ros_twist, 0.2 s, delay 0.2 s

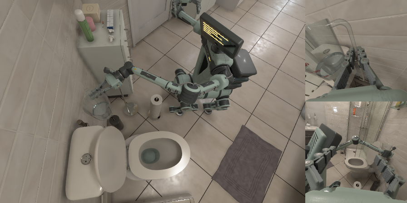R 320 -83 1039, 8 99 -7, 100 -8 -4, 116. L 848 312 854, 82 51 -24, 53 -85 1, 9. Camera 575 661 1518, -6 -41 -91, -100 7 3

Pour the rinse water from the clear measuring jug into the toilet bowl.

right_twist: {linear: {x: 0.000, y: 0.000, z: 0.000}, angular: {x: 0.00, y: 0.00, z: 0.00}}
right_gripper: {position: 0.116}
left_twist: {linear: {x: -0.176, y: 0.049, z: -0.134}, angular: {x: -0.27, y: -0.19, z: -0.02}}
left_gripper: {position: 0.000}
